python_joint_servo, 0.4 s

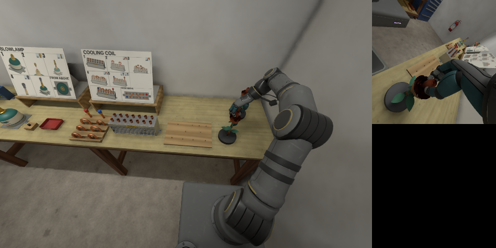R joints 32 39 21 72 20 88 -118, 493 -55 217, 0 -1 -100, -19 98 -1, 14, tips 12 24 104, 20 51 105, 5 51 105. Torso joints 566. Camera 14 163 731, 61 5 -79, 8 -100 0
arm.servo_j([0.553, 0.679, 0.363, 1.249, 0.348, 1.532, -2.060])
arm.gripper.move(0.014)
arm.move_thumb(0.012, 0.024, 0.104)
arm.move_index(0.020, 0.051, 0.105)
arm.move_middle(0.005, 0.051, 0.105)
torso.move(0.566)

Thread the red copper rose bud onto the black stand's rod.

arm.servo_j([0.609, 0.290, 0.288, 1.807, 0.660, 0.870, -1.524])
arm.gripper.move(0.000)
arm.move_thumb(0.014, 0.036, 0.102)
arm.move_index(0.018, 0.048, 0.104)
arm.move_middle(0.005, 0.047, 0.104)
